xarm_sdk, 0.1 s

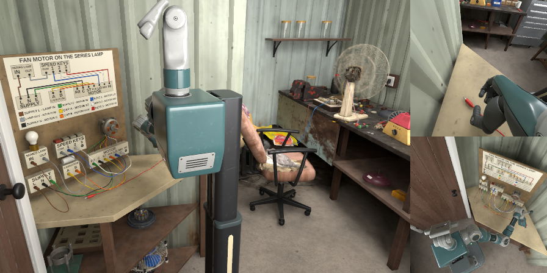R -31 -717 875, -6 -47 -88, -87 45 -18, 10, tips 17 29 107, 17 65 108, 6 43 74, -10 40 66, -21 39 59. Base. Camera 248 788 1520, -31 -88 -35, -94 34 0
arm.set_servo_cartesian([-31.2, -716.8, 874.7, -168.3, -26.1, -122.4])
arm.set_gripper_position(89)
arm.move_thumb(17.4, 29.1, 106.6)
arm.move_index(17.5, 65.0, 107.8)
arm.move_middle(6.1, 43.4, 73.7)
arm.move_ring(-10.0, 40.4, 66.1)
arm.move_little(-21.2, 39.2, 59.2)
base.move(0.0, 0.0, 0.0)

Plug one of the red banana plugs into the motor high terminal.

arm.set_servo_cartesian([-32.5, -716.5, 863.5, -176.2, -26.0, -127.0])
arm.move_thumb(17.5, 29.2, 106.6)
arm.move_index(17.4, 64.6, 107.6)
arm.move_middle(6.0, 43.5, 74.0)
arm.move_ring(-10.0, 40.3, 66.2)
arm.move_little(-21.6, 39.2, 58.4)
base.move(0.1, -0.2, 0.0)
